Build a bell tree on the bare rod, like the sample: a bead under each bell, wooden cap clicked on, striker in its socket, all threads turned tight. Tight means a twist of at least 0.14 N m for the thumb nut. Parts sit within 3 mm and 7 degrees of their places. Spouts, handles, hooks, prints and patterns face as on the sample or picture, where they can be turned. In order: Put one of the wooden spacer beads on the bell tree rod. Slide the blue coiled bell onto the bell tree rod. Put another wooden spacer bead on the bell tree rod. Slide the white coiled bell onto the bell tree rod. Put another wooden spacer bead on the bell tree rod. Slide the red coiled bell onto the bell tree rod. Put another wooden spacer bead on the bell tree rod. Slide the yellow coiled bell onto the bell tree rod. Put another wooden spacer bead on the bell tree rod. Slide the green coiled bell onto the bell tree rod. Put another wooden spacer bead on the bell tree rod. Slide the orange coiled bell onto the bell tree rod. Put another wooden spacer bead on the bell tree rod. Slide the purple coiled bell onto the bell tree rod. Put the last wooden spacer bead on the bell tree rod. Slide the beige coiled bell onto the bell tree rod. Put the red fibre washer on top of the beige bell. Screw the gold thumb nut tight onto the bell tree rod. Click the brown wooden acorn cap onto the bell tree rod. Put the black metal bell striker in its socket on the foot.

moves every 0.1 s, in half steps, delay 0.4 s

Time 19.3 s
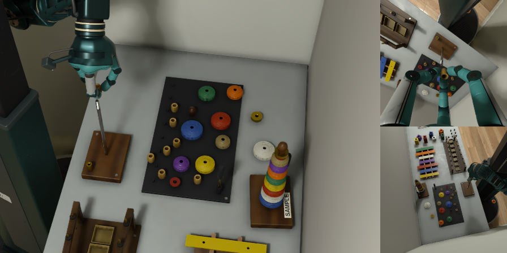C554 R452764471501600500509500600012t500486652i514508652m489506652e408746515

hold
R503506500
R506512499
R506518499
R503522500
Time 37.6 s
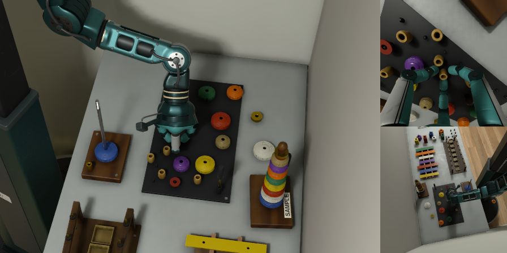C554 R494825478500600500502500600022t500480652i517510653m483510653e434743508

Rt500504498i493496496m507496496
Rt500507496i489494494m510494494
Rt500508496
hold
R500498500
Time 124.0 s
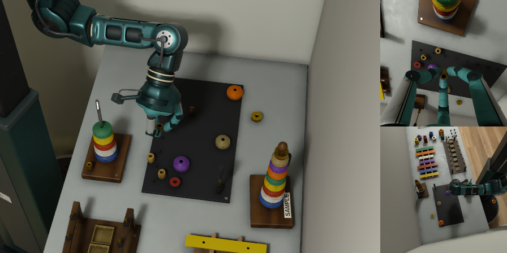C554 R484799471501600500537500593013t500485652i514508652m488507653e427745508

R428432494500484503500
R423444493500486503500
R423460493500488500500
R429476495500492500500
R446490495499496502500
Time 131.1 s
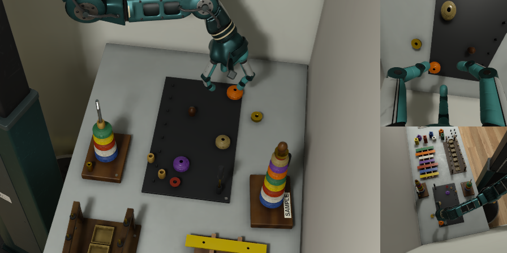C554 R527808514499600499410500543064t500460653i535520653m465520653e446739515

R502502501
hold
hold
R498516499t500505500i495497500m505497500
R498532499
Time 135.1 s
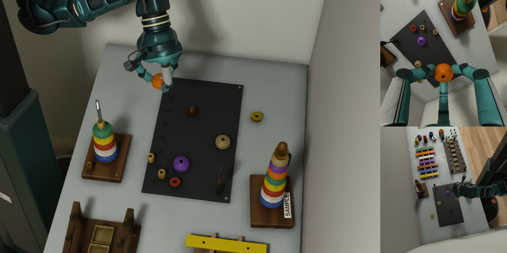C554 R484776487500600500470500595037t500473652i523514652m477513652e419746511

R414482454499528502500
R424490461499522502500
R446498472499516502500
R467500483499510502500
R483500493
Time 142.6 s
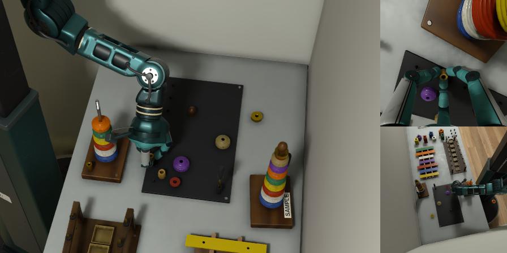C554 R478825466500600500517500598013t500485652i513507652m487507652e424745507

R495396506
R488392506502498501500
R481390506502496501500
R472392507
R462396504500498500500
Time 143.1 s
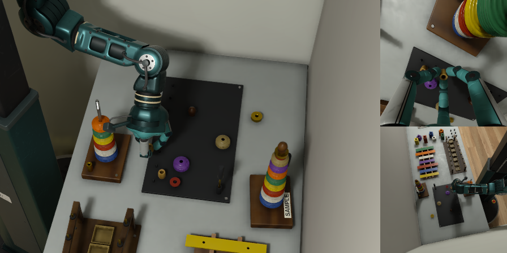C554 R478813467500600499517500599013t500485652i513507652m487507652e420746509

R452400502500498500500
R439412502500496503500
R429426502
R428448499
R434468499
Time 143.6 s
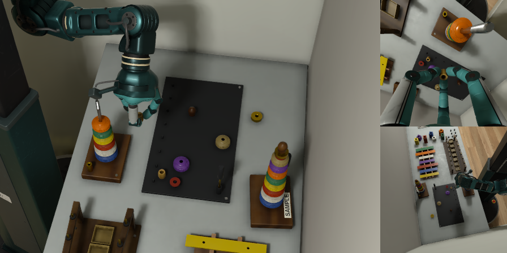C554 R472784468501600500514500599013t500485652i513507652m487507652e416746511

R452484497
R470494497
R486500499500498500500
hold
hold
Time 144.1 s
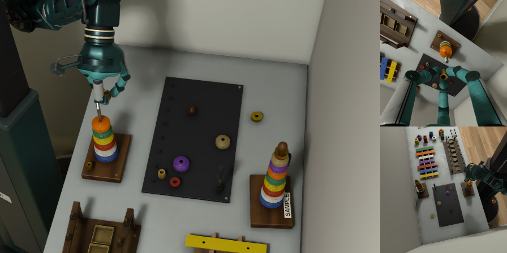C554 R455767469500600500513500599013t500485652i513507652m487507652e410746514

R501506498
R501512498
R500516500
R500518500
R500520500
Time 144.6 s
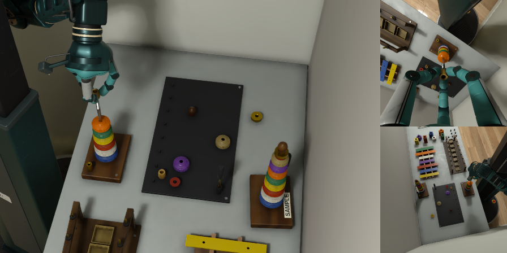C554 R451766468500600500512500599013t500485652i513507652m487507652e407746516

R500524500
R500538500
R500550500
R500558500
R499558502t500507496m510495495
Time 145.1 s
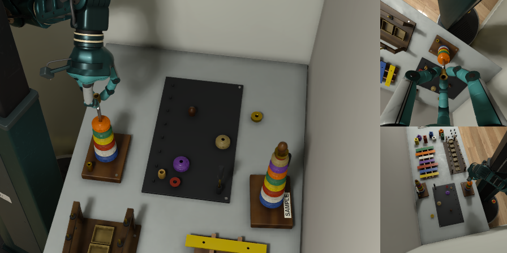C554 R451770468500600500512500599013t500485652i513507652m487507652e405745517

R500544500
R500528500
hold
R500504500
hold
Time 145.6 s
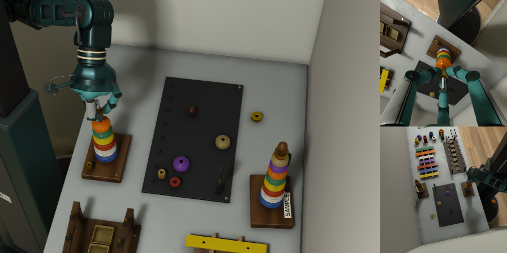C554 R451783468500600500512500599013t500485652i513507652m487507652e400745520

hold
Rt500505498i492495496m507496497
R500500500t500502499i497498499m503499499
R500498500t500499500i501500500m499500500
R500494500t500499500i501501500
R500494500t500498500i502501500m498501500
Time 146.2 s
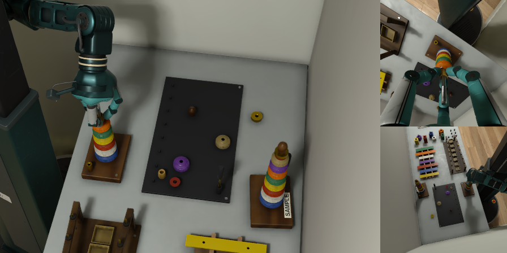C554 R451787468500600500512500599013t500485652i513507652m487507652e399744521

Rt500498500
Rt500494500i506503500m494503500
Rt500493500i507504499m493504499
Rt500494500
Ri504502500m496502500
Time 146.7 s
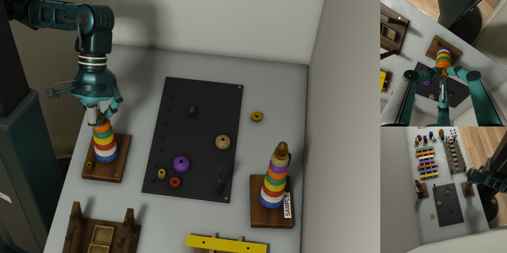C554 R451786468500600500512500599017t500483652i514508653m486508653e399744521

R500496500t500498500i503502500m497502500
R500484500t500493500i507504500m494504500
R500468500t500487500i511506500m489506500
R500442500t500487500i511506500m489506500
R502418501
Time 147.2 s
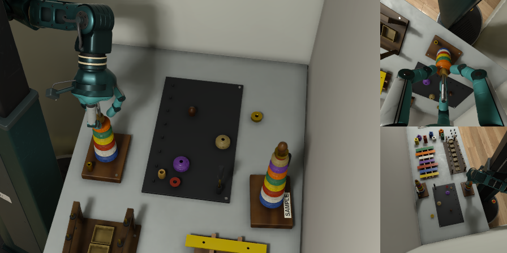C554 R451786468500600500512500599032t500476652i521512652m479512652e399744521

R508414503500498500500
R515426503502494501500
R524446505502494501500
R534466505502494501500
R545490506500494500500
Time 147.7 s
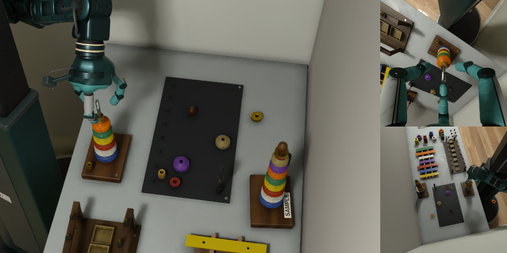C554 R451774468500600500512500599059t500462652i533519652m467519652e403745519

R554510505500492500500
R562536503500490500500
R570556499500486500500
R571570495500486500500
R568578493501484498500
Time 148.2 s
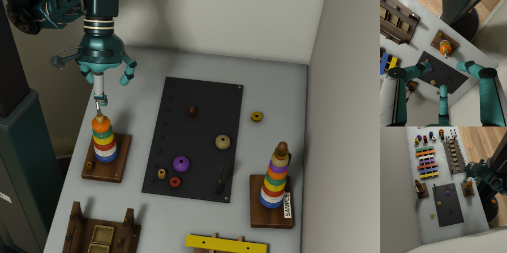C554 R458762470500600500507500600062t500461652i534520652m466520652e414746511

R562584491500484497500
R558588488500484497500
R554590488500484497500
R551592485500486497500
R549592484498488499500
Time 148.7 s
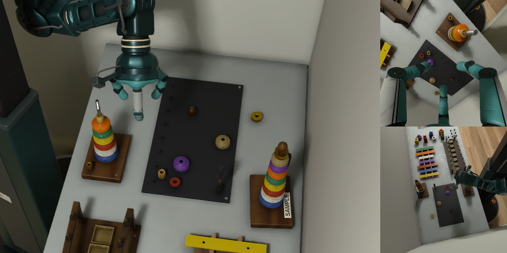C554 R476777469499600500495500600062t500461652i534520652m466520652e420746509

R545592483498488499500
R536586485500490497500
R527576487500494497500
R517554490500496497500
R509532494
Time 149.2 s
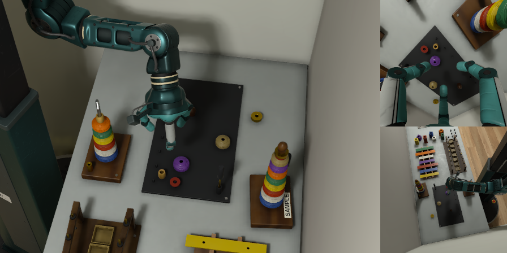C554 R490801466499600500481500598062t500461652i534520652m466520652e426745507

R504514498
hold
hold
hold
R500516500t500504500i496498500m504498500
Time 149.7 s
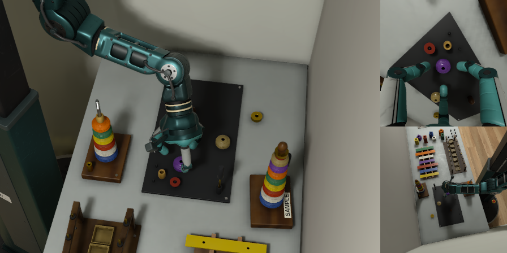C554 R497818463500600500475500597062t500461652i534520652m466520652e434743504

R498530499
R498534499t500504500i496498500
R500528500t500504500i496498500m504498500
R499518502t500504500i496498500m504498500
R500508500t500504500i496498500
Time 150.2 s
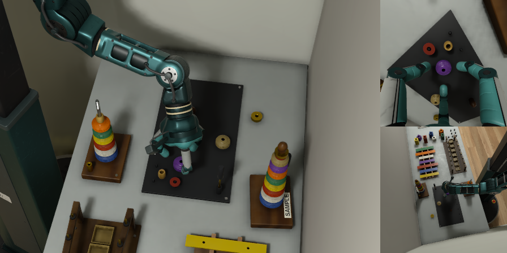C554 R497821463500600500476500597059t500462652i533519652m467519652e434743503

Rt500504500i496498500m504498500
R500500500t500504500i496498500m504498500
Rt500504500i496498500
Rt500504500i496498500m504498500
Rt500504500i496498500m503498500
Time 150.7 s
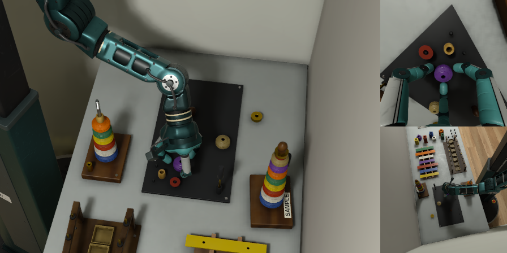C554 R497826463500600500475500597046t500469652i527516652m473516652e436742503

Rt500504500i496498500m504498500
Rt500501500i497498499m502499499
Rt500504498i493496497m507496497
R500498500t500507497i490494495m510494496
R500486500i491495496m509495496
R499468502
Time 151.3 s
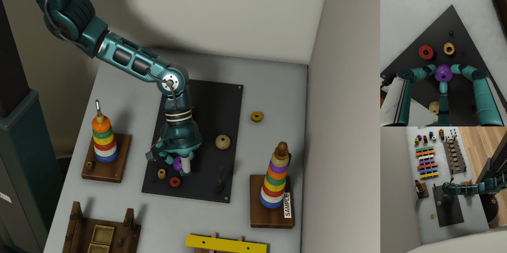C554 R497826463500600500476500597036t500474653i523513653m477513653e436742503

R490442503500504500500
R480418503500508500500
R469406505500512500500
R459404505502514501500
R453404503500516503500
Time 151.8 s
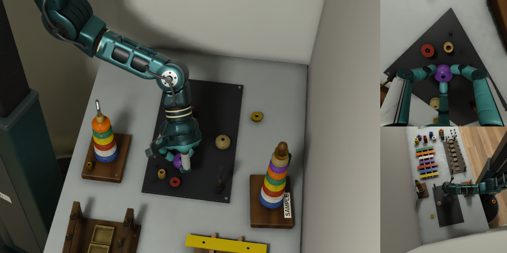C554 R497821463500600500476500597034t500474652i522512652m478513652e435743503

R450406503500516503500
R448408504502518501500
R443410503502520501500
R435414504500518503500
R429420505500518503500
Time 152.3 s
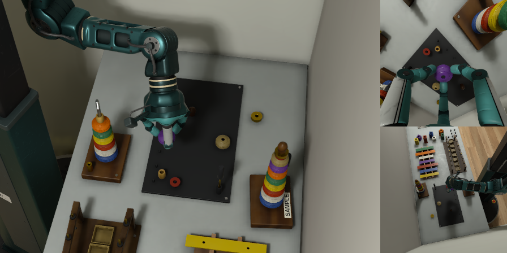C554 R487796464500600500488500599034t500474652i522512652m478513652e425745507

R420432508500518503500
R416444510500516500500
R416464513500512500500
R424480511500508503500
R443492510
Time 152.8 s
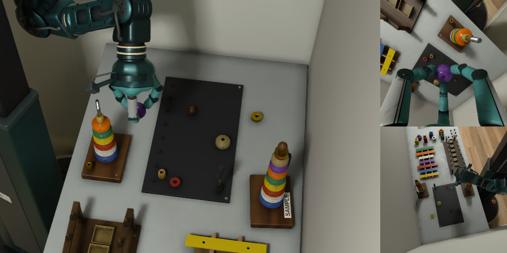C554 R471773465501600500504500600034t500474652i522512652m478513652e419746509

R465500507
R484502501
R496500499
hold
hold
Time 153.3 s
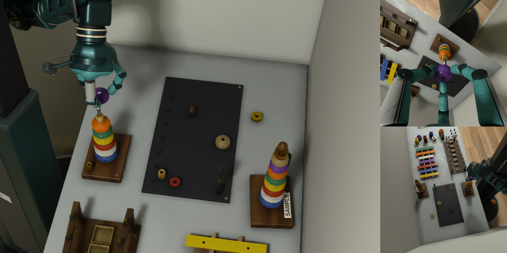C554 R452766468500600500512500599034t500474652i522512652m478513652e409746515

R500508500
R500516500
R500522500
R500522500
R502520501
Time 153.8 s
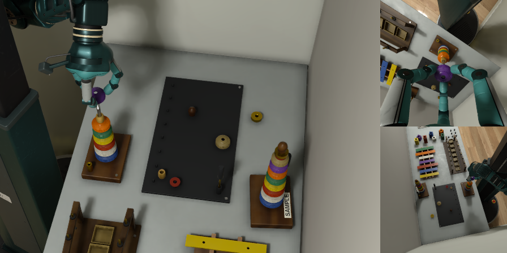C554 R451766468500600500512500599034t500474652i522512652m478513652e407746516

R502520501
R500518500
R499518502
R500524500
R500532500
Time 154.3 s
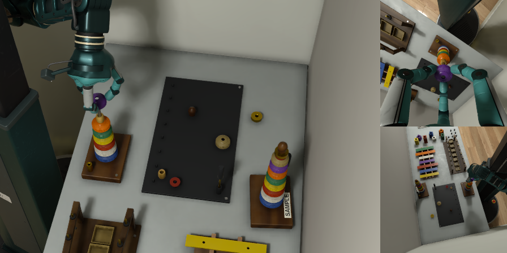C554 R451772469500600500512500599034t500474652i522512652m478513652e405745517

R500542500m507494497
R500546500
R500538500
R500524500m507494497
R500512500m507494497
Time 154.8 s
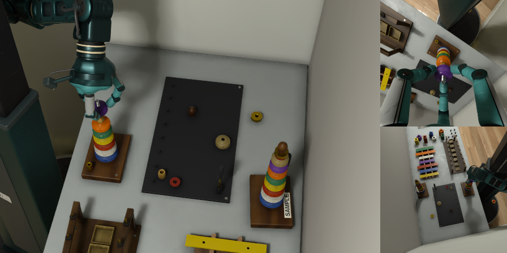C554 R451779469500600500512500599034t500474652i522512652m478513652e402745519

Rm507494497
Rm507494497
Rm507494497
Rt500505498i494496498m505496498
Rt500502499i498499499m502498499
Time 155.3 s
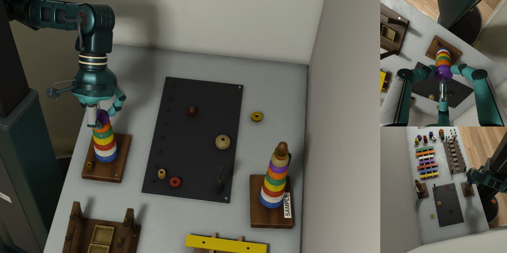C554 R451786469500600500512500599034t500474652i522512652m478513652e399744521

R500502500t500499500i501500500m499500500
R500500500t500499500i501501500
R500494500t500498500i501501500m498501500
R500484500t500497500i502501500m498501500
R500478500t500495500i505503500m496503500
R500486500
Rt500497500
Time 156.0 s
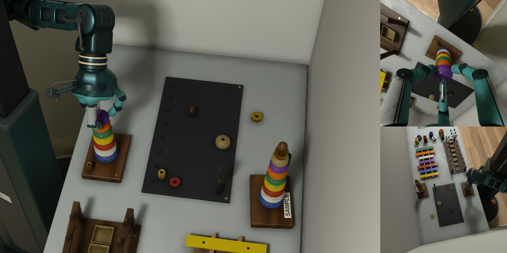C554 R451786469500600500512500599037t500473652i523513652m476514652e399744521

Ri502501500
hold
R502498501t500502500i497499500m502499500
R511496506i496498499m503498499
R523492509t500512496i483490493m516491494
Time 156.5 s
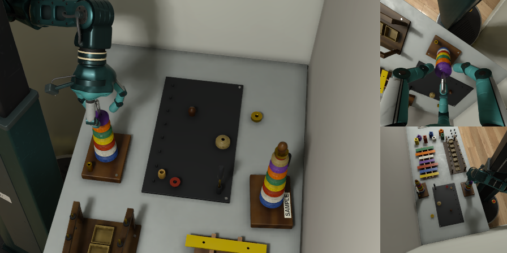C554 R451783469500600500512500599048t500467652i528516652m472516652e400745520

R537490515t500503500i498499500m502499500
R550492517t500510497i488493495m512493496
R562506513t500496502i507504503m494503503
R571522508500498500500
R575540496501494498500
R573558485501494498500t500498501
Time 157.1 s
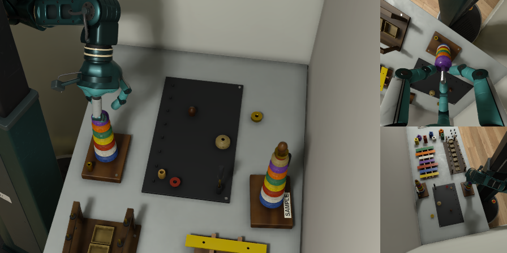C554 R455782470500600500512500599028t500475650i518510649m481511649e403745518

R565572473500494500500
R553578465500492500500
R542582456500492497500
R533584452500494497500
R522578454498494499500
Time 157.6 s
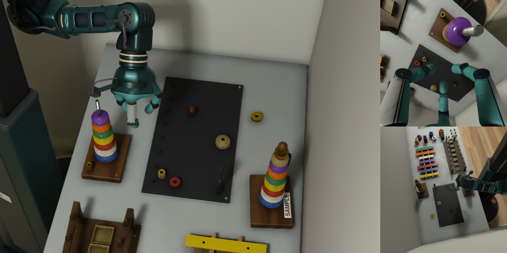C554 R472788471500600500509500600039t500472652i524514652m476514652e415746511

R512566457498496499500
R505546466
R503528480
R502512491
hold
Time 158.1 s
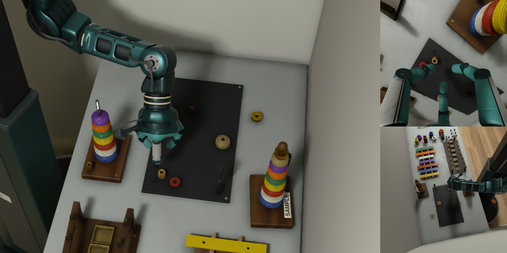C554 R485811460499600500503500600040t500471652i525514652m476514652e427745506

R498500499
hold
R500502500t500502500i499499500m502499500
R500514500t500505500i497498500m504498500
R500528500
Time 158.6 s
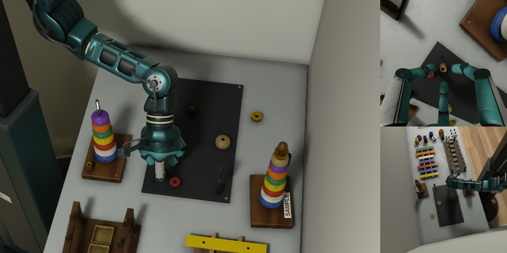C554 R486818455500600500502500600040t500471652i525514652m476514652e430744503

R498534499t500505500i497498500m504498500
R500530500t500505500i497498500m504498500
R500518500t500505500i497498500m504498500
R500508500t500505500i497498500m504498500
Rt500505500i497498500m504498500
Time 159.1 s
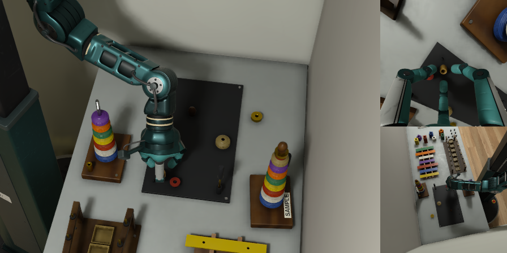C554 R485821455500600500502500600034t500475652i523513652m478512652e431744502

Rt500505500i497498500m504498500
Rt500505500i497498500m504498500
Rt500505500i497498500m504498500
Rt500505500i496498500m504498500
Rt500501499i499499499m502499499
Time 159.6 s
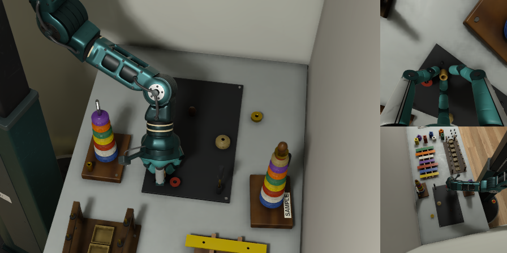C554 R485826454500600500502500600022t500483652i519511652m484510652e432743502

Rt500504498i494497497m506497497
Rt500507496i490494495m510495494
R500498500
R500486500
R500470500m508496496
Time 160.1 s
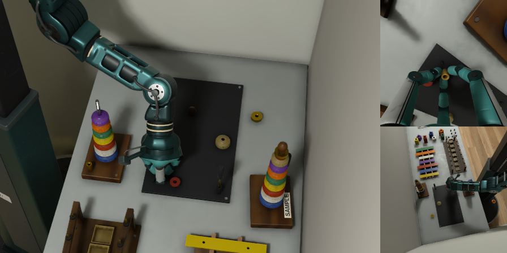C554 R485826454500600500502500600014t500488653i516509653m487508653e432743502

R496444502
R492420501
R485408504500502500500
R479404505502504501500
R475404507502506501500
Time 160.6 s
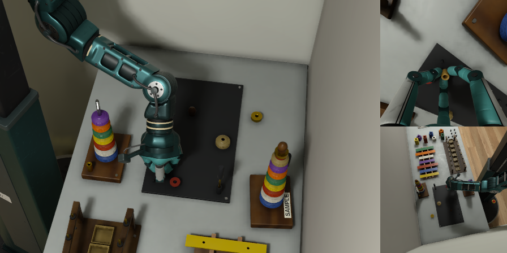C554 R485823454500600500502500600012t500488652i516509652m488507652e431743502

R471404509502506501500
R464408511500506500500
R458412514500506500500
R450418518
R443422520500504503500
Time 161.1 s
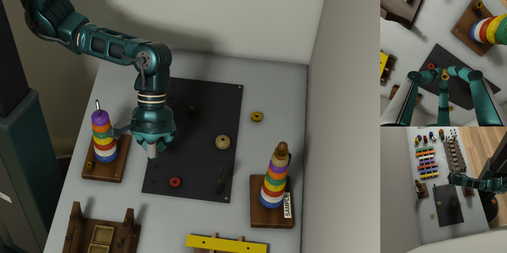C554 R481799456500600500505500600012t500488652i516509652m488507652e424745506

R434432526500506503500
R430444531502506501500
R429462532
R435478531
R451490523
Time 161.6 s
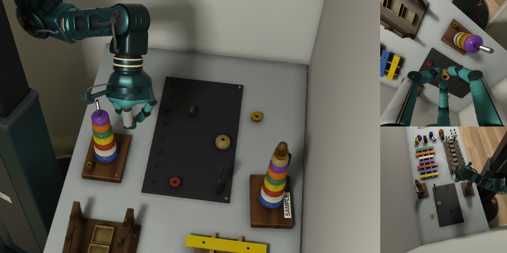C554 R469776460501600499509501600012t500488652i516509652m488507652e419746508

R469496515
R488500506
hold
hold
hold
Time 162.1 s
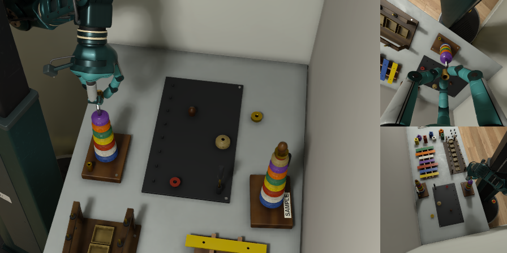C554 R452766468501600500512500599012t500488652i516509652m488507652e409746515

R501502498
R502504497500502500500
R502506497i491494495m508497497
R502510497
R501514498
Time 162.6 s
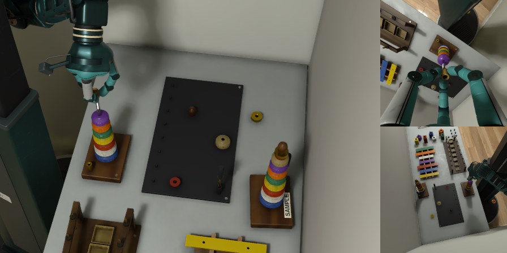C554 R451766468500600500512500599012t500488652i516509652m488507652e407746516

R500516500i491494495m508497496
R499522502
R500530500
R500540500
R500546500
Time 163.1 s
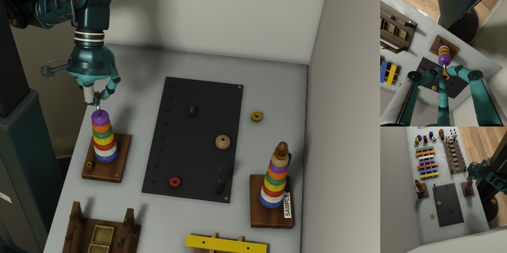C554 R451769468500600500513500599012t500488652i515509652m488507652e407746516

R500540500
R500528500
hold
R500504500m508497496
R500500500m508497496
